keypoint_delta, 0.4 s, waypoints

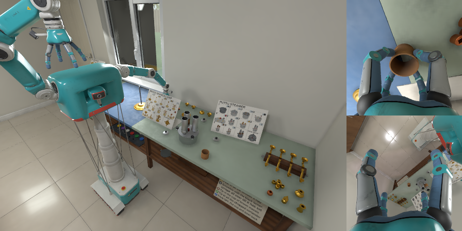R -452 183 696, 0 100 0, 62 0 79, 126, tips 0 -73 123, 72 0 123, 0 72 123, -72 0 123. L -90 918 1689, 0 100 1, 99 0 -16, 56, tips 0 34 124, 35 0 124, 0 -36 124, -35 0 124. Base. Camera 970, 0 55 84, 100 0 0

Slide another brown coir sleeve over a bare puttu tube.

R500500500t500500500i500500500m500500500r500500500 L502496503483500503519500497t500471486i459500478m500542478r541500478
